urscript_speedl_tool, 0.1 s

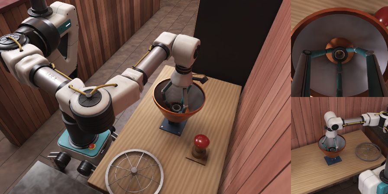R 138 684 617, 0 100 0, -70 0 -72, 49, tips 0 -29 198, 27 16 199, -28 16 199. Camera 793, 0 71 70, 100 0 0

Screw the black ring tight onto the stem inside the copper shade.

speedl(in_tool([0.000, 0.000, 0.025, 0.00, 0.00, 0.00]), a=5)
rq_move(205)
set_thumb([0.000, 0.000, 0.000])
set_index([0.000, 0.000, 0.000])
set_middle([0.000, 0.000, 0.000])
